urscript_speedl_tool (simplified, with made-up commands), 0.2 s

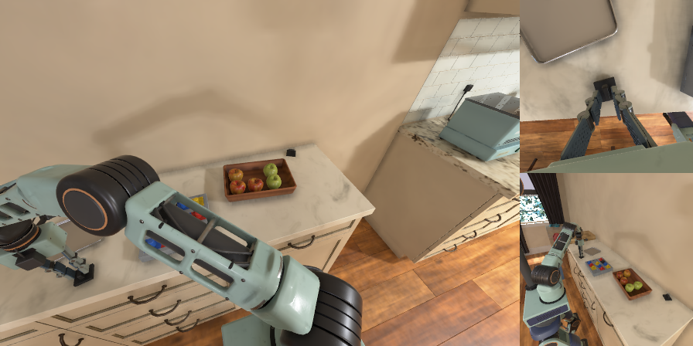R -540 592 221, 0 100 0, 87 0 49, 23. Base. Camera 637, 0 68 73, 100 0 0

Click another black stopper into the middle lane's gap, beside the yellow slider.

speedl(in_tool([-0.001, 0.003, 0.023, 0.00, 0.00, 0.00]), a=5)
rq_move(213)
set_base([0.000, 0.000, 0.00])
